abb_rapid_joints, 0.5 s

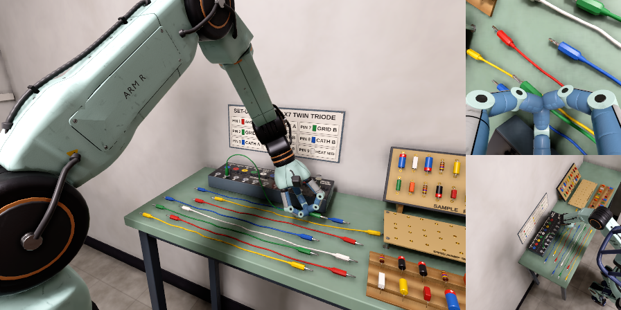R joints -2 36 96 -43 43 -65, 522 -97 38, 7 -46 -88, -15 87 -47, 0, tips 0 -9 130, 8 2 133, -7 2 133. Torso joints 231. Base. Camera -65 -344 428, 71 61 -34, 64 -76 -3
MoveAbsJ [-2.0,36.1,95.8,-42.9,43.4,-64.8], vmax, fine, tool0;
g_MoveTo 0.3;
Set_thumb [0.0,-8.7,130.1];
Set_index [7.9,1.9,133.1];
Set_middle [-7.4,2.0,133.2];
Set_torso [231.2];
Set_base [0.0,0.0,0.0];

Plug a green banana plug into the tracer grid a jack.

MoveAbsJ [-2.0,24.3,99.3,-15.6,44.0,-80.5], vmax, fine, tool0;
g_MoveTo 0.0;
Set_thumb [0.0,-4.1,127.6];
Set_index [-6.1,-3.5,122.7];
Set_middle [6.6,-4.0,122.7];
Set_base [0.1,0.0,0.0];
